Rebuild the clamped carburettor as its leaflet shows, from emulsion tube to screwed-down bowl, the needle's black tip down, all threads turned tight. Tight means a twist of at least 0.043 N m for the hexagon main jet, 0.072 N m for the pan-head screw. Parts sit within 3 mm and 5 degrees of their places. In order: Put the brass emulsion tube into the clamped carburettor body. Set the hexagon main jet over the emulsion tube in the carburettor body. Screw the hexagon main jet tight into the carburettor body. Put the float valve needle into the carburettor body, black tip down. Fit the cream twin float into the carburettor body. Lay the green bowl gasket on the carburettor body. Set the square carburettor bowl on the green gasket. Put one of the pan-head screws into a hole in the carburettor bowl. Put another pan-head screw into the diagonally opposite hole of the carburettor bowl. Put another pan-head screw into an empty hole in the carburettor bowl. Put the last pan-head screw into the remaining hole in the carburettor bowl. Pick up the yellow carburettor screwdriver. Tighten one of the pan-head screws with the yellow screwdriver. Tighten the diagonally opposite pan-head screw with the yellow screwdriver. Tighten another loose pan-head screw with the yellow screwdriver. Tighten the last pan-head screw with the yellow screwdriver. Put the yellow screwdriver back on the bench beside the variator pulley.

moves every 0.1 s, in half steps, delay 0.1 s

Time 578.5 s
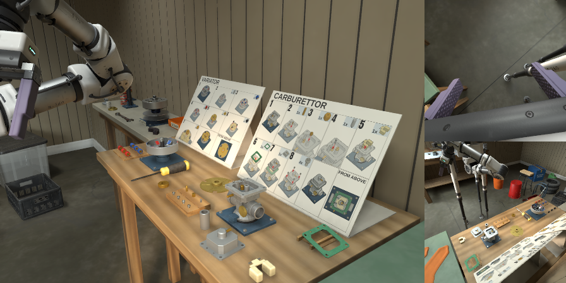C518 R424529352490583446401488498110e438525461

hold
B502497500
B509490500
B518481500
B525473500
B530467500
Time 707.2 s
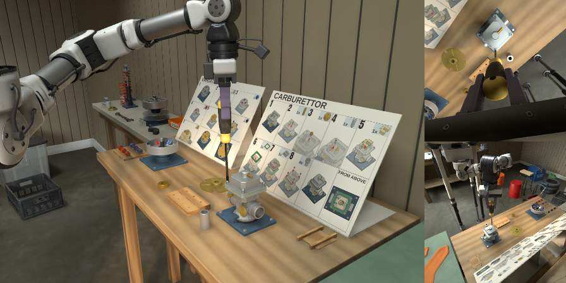C518 R507549443500600500488500401031e423512470

R500502500501614502500e500494498
R500502502500614502500
R500502502500612502500e500502500
R500502500501612502500
R500502500501612502500e500494498
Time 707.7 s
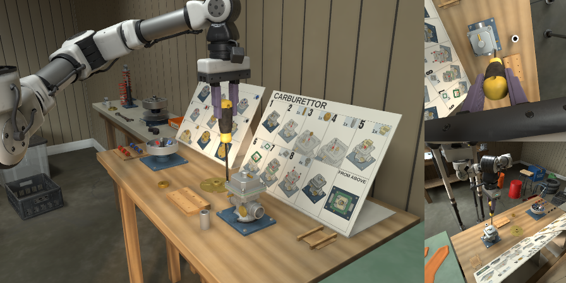C518 R507549443501600500405501470031e423513470

R500502500501612502500e500492498
R500502500501612502500
R500502500501614502500e502498499
R500502500501614502500
R500502500501612502500e500496498
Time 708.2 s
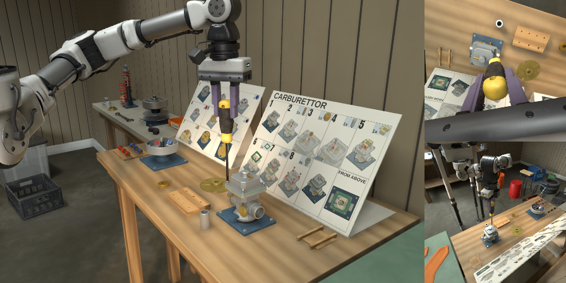C518 R507549443501600500426501568031e423513470

R500502498501612502500e500492498
R500502500501612502500
R498500500501602502500
R500496500501550502500
R500490500500488500500
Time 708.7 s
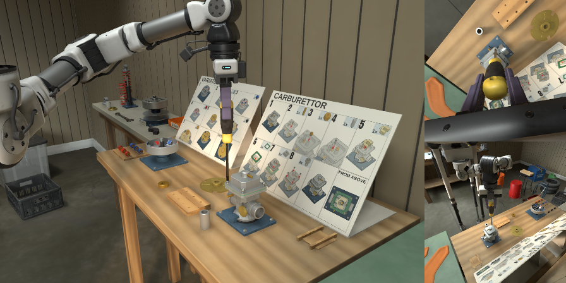C518 R507549443500600500503500600031e425515470

R500490500500436500500
R500494502500404500500
R500498502500390500500e488462489
R500500500499388498500e487474493
R500498500499388498500
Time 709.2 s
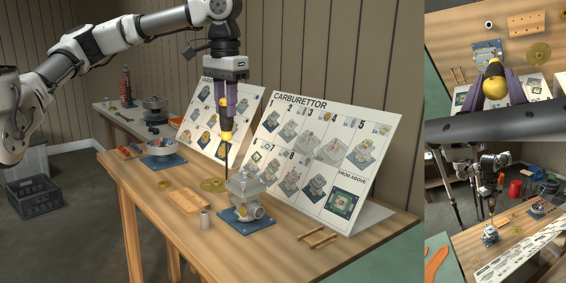C518 R507548443500600500428500570031e423507468

R500498502499388498500
R500500502500386500500
R498500500500386500500e499490496
R500498500499388498500
R500500500499388498500e499508504
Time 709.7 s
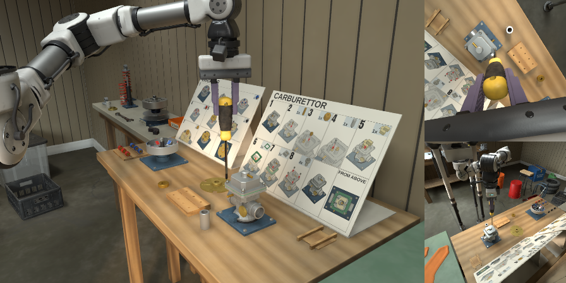C518 R507548443500600500404500473031e421502467

R498498500500388500500
R500500498498388500500e501506502
R500500500500388498500e498500500
R500502500500388498500e501510504
R498498500500388500500
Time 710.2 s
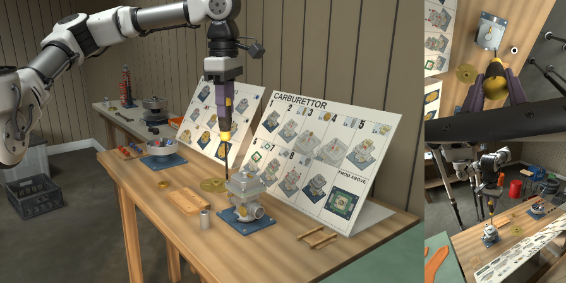C518 R507548443500600500475500403031e421503467

R500498498498388500500e501504502
R500498500499386498500e500500500
R500502500499386498500e501508502
R498500500500388500500e498498500
R500500498500388500500e504504501
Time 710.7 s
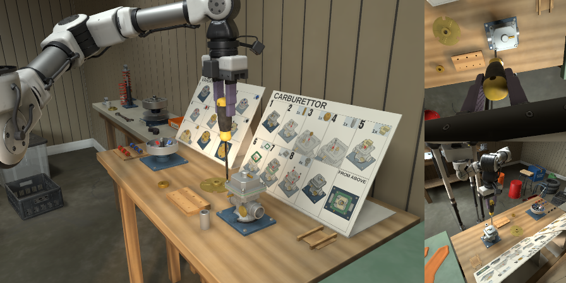C518 R507548443500600500571500430031e421503467

R500498498500388500500e500494498
R500500500498392500500e499496498
R500506500500416500500e499508504
R500512500500446500500
R500508500500474500500
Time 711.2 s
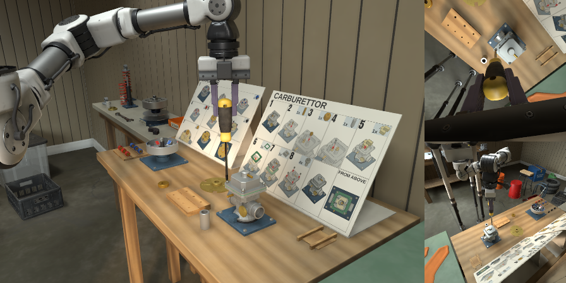C518 R507549443500600500600500505031e421504467

hold
R500502500
hold
R500502500500506500500
R500502500500534500500
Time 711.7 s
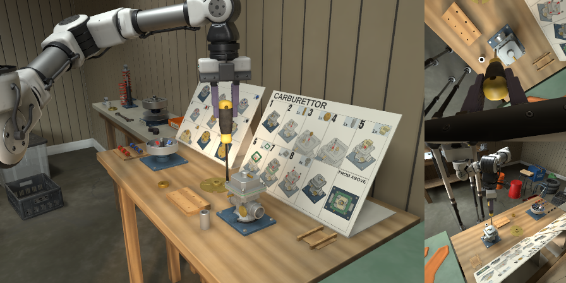C518 R507549443500600500600500507031e421503467

R500502500501566502500
R500502500501592502500
R498502501500606502500e511542513
R498502501500612502500
R500502502500614502500e505520505
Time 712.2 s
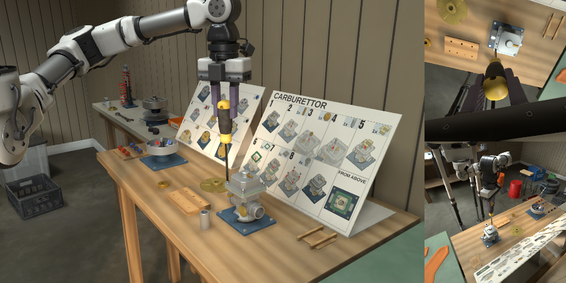C518 R507549443500600500573500432031e423511470

R500502500500614502500e502502500
R500502500501612502500e502502500
R500502500501612502500e498496500
R500502502500612502500
R500502502500612502500e498496500
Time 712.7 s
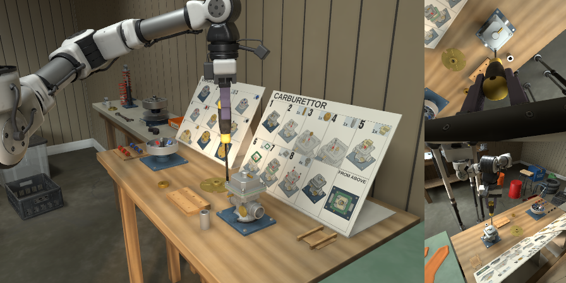C518 R507549443500600500488500401031e423512470

R500502500501614502500
R500502500501614502500e504506501
R500502500501612502500e500496498
R500502500501612502500
R500502500501612502500e500494498
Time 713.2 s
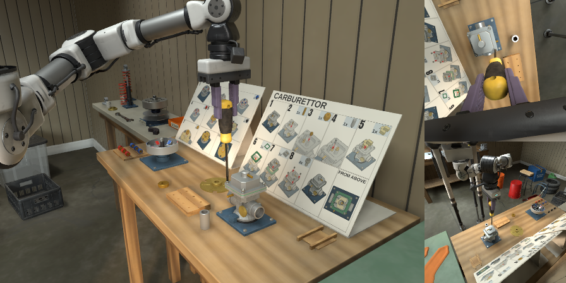C518 R507549443501600500404501470031e423513470

R500502500501612502500e500494498
R500502500501612502500e504504501
R500502500501614502500e502498499
R500502500501612502500
R500502500501612502500e500494498
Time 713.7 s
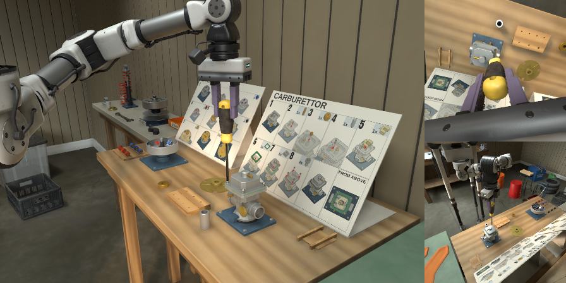C518 R507549443501600500426501567031e423513470

R500502500501614502500e502496499
R500502500501612502500
R500500498501602502500
R500496500501550502500
R500490500500488500500
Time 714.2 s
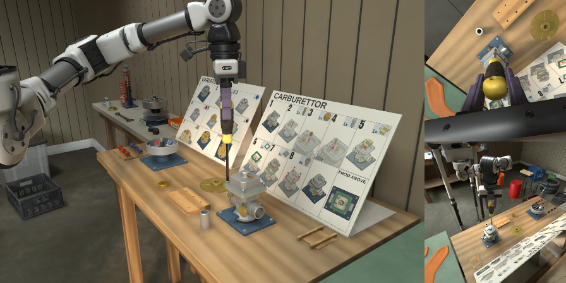C518 R507549443500600500503500600031e425515471

R498490501500436500500
R500494502500404500500
R500498502500390498500e486462490
R500500500500388498500
R500498500499388498500e491478494
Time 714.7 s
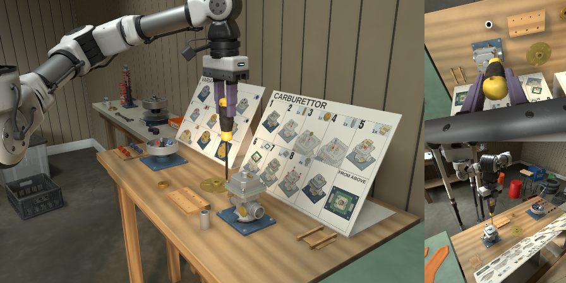C518 R507548443500600501428499570031e423507468

R500498500499388498500
R500500502498386500500
R500500502498386500500e494482492
R500498500500388498500e497494497
R500500500500388498500e500502502
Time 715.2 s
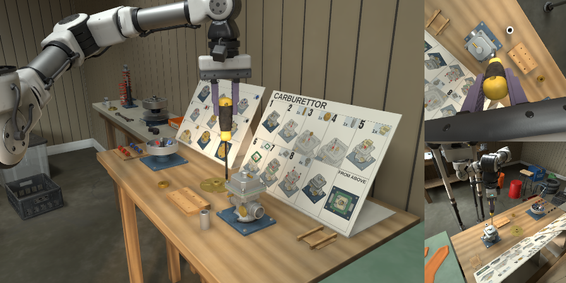C518 R507548443500600500404500473031e421503467

R498500500498388500500e498498500
R498500500498388500500e500504502
R500498500500388498500e500500500
R500500498500388498500e500500500
R499500498500388500500e500500500
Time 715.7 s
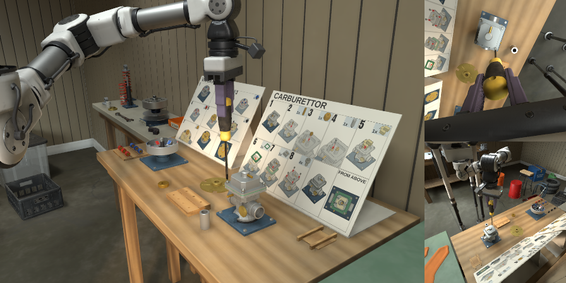C518 R507548443500600500475500403031e421503467

R498500500498388500500e500504502
R500500500499386498500e500500500
R500500500500386498500e500502500
R500498498500388500500e502498499
R500498498498388500500e499490496
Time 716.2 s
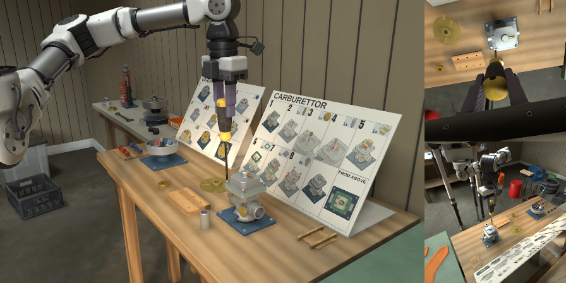C518 R506548443500600500564500423031e421503467

R500500500498388500500e499492498
R500500500500392498500e501506502
R500506500500418500500
R500512498500452500500
R500508500500506500500
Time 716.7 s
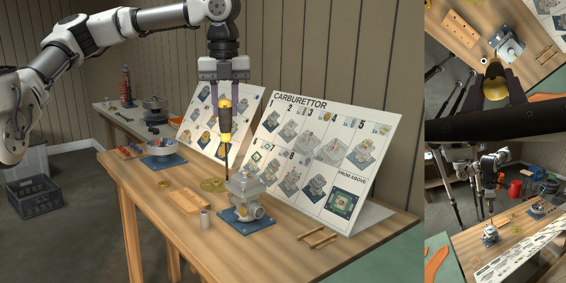C518 R507549443500600500600500503031e421502467

R500502500500556500500
R500502500500590502500
R500502500501606502500
R498502501500612502500e506528510
R498502501500612502500
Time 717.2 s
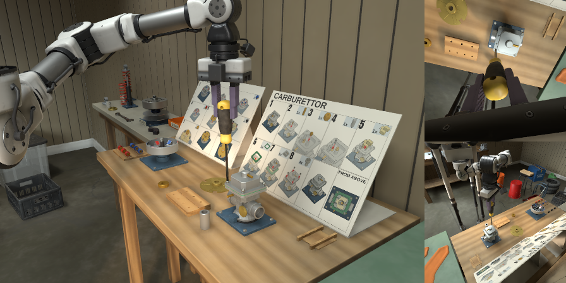C518 R507549443500600501580500440031e422507468

R500502502500612502500
R500502500500614502500e507520506
R500502502500614502500e500500500
R500502500501612502500e499494498
R500502500501612502500e502502500
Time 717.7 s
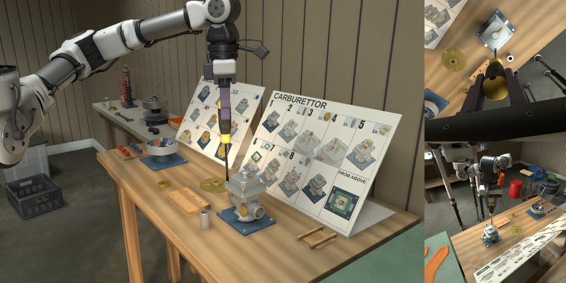C518 R507549443501600500477500403031e423512470

R500502500501612502500e502496499
R500502500500612502500
R500502500501612502500e502504500
R500502500501612502500e502496499
R500502500501612502500e502498499
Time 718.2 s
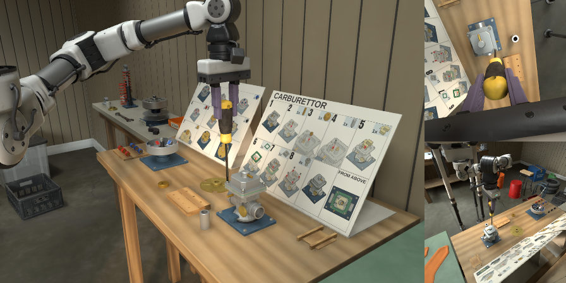C518 R507550443501600500405501470031e423512470

R500502500501614502500e500494498
R500502500501614502500
R500502500501612502500e504500499
R500502500501612502500e503492497
R500502500501612502500e502498499
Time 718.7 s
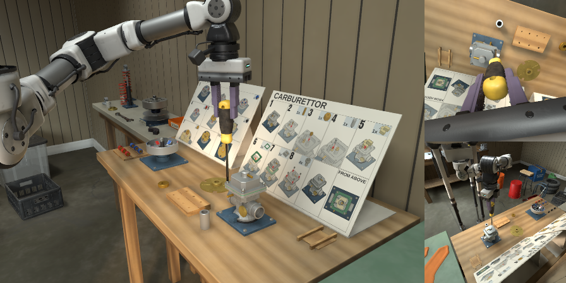C518 R507550443501600500420501559031e424513470

R500502500501612502500e500496498
R500502500501612502500
R500502500501606502500
R500502500501568502500
hold
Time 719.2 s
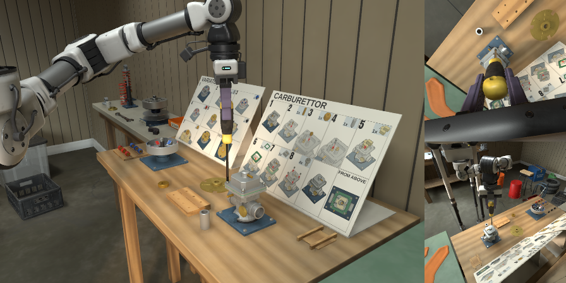C518 R507550443500600500508500600031e425515470

hold
hold
R500496500500484500500
R500490500500462500500
R500490502500430500500e492468492
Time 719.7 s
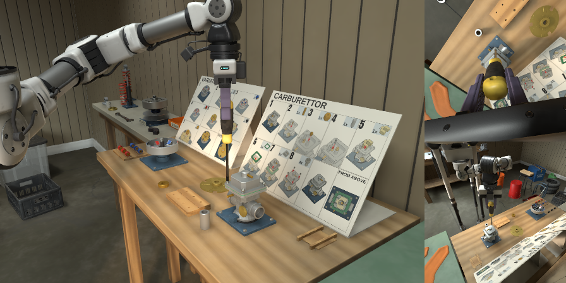C518 R507549443500600500497500600031e425514470

R500494502500402500500
R500498500500390498500
R500500500499388498500
R500500502499388498500
R500498502498388500500e494476492
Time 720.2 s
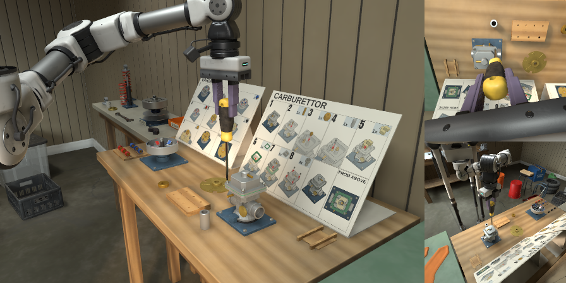C518 R507548443500600500421500562031e422506468

R500498500500388500500e497486495
R500500500500388500500e500500500
R500500500499386498500e500504502
R500498500499386498500e496494499
R498498500500388500500e498498500
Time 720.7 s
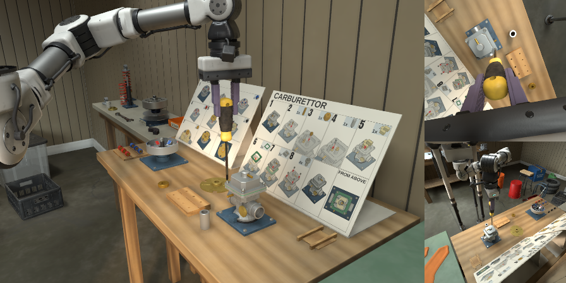C518 R507548443500600500412500453031e421503467

R498500500500388500500e499496498
R500500500500388498500e500504502
R500500502500388498500e498498500
R498500500499388498500e500504502
R498500500498386500500e498500500
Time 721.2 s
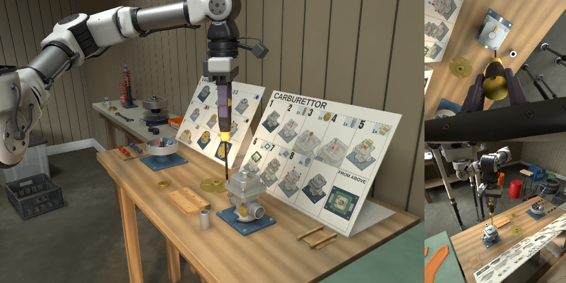C518 R507548443500600500495500400031e421503467

R500500498498386500500e501506502
R500498498500388500500e500500500
R500498498500388500500e500500500
R500500500500388498500e497490497
R500500500500388498500e498498500
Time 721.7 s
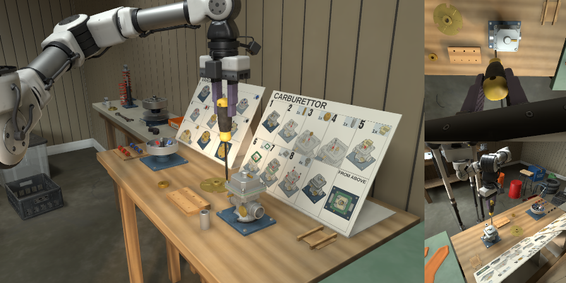C518 R507548443500600500584500446031e421503467

R500500500498392500500e498498500
R500506498498416500500e500502500
R500510500500452500500e504520507
R500508500500508500500e509534513
R500504500500558500500e508526510
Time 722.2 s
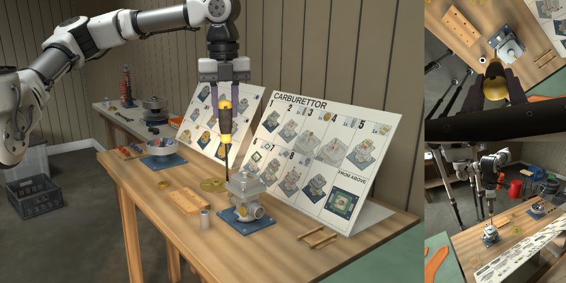C518 R507550443500600500600500498031e421506468

R500502500501590502500
R500502500501606502500
R500502502500612502500
R498502501500612502500e505522505
R498502501500612502500e498500500
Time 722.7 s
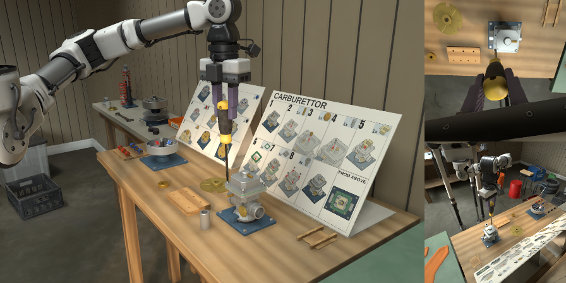C518 R507550443500600500565500424031e423512470

R500502502500612502500
R500502502501612502500e498496500
R500502500501612502500e502496499
R500502500501612502500e504504501
R500502500501614502500e502496499
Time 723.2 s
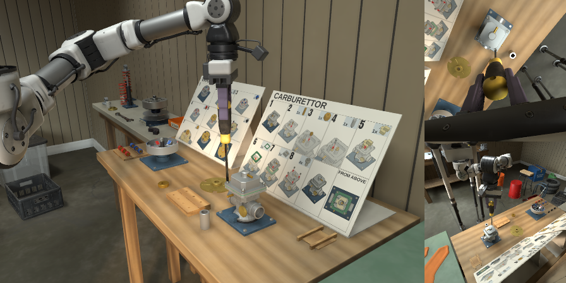C518 R507550443501600500458500409031e423513470

R500502500501614502500
R500502500501612502500e500494498
R502502500501612502500e502498499
R500502500501612502500e500494498
R500502500501612502500e500496498
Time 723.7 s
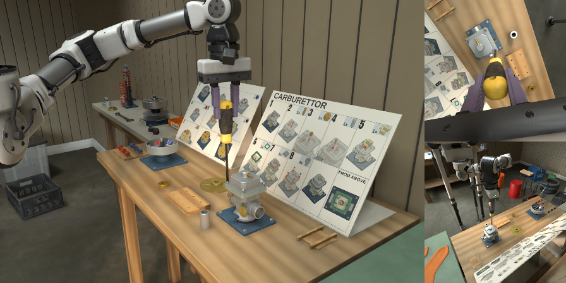C518 R507550443501600500400501491031e423512470

R500502500501612502500
R500502500501614502500e502498499
R500502500501614502500
R500502500501612502500e500494498
R500502500501612502500e500494498
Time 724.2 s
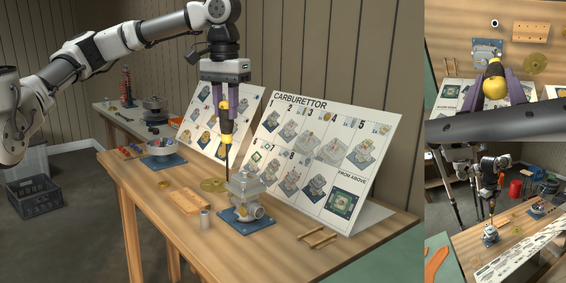C518 R507550443501600500434501575031e423513470

R498502500501612502500
R499500498502602500500
R500496500501550502500
R500490500500490502500
R500490500500436500500
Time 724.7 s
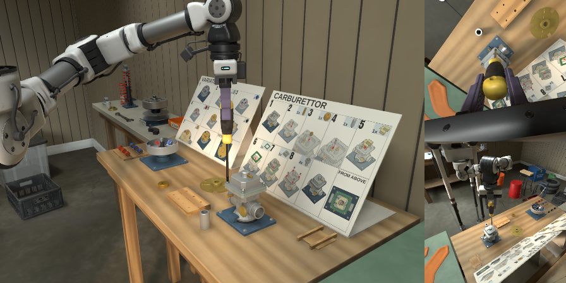C518 R507549443500600500496500600031e425514470

R500494502500402498500e488464491
R500498502500390498500
R500500500500388498500e489474493
R500500500498388500500
R500500502498388500500
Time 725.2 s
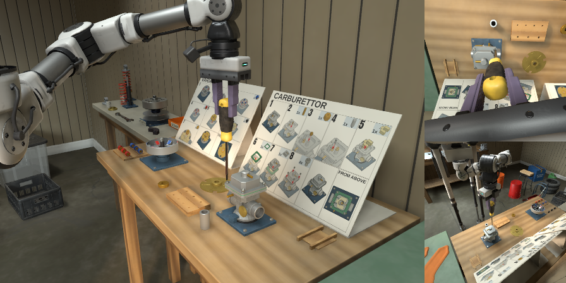C518 R507548443500600500415500553031e422506468

R500498502499388498500e490474491
R500498500500388498500e497494497
R500500500498388500500
R500500500498386500500e500500500
R500498502500386498500e498496500
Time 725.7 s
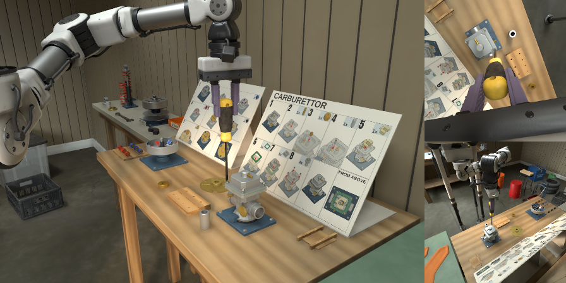C518 R507548443500600500412499453031e421503467

R500500500500388498500e500504502
R498500500500388498500e498498500
R498500500498388500500e501506502
R498498500498388500500e498498500
R500500500498388500500e501506502
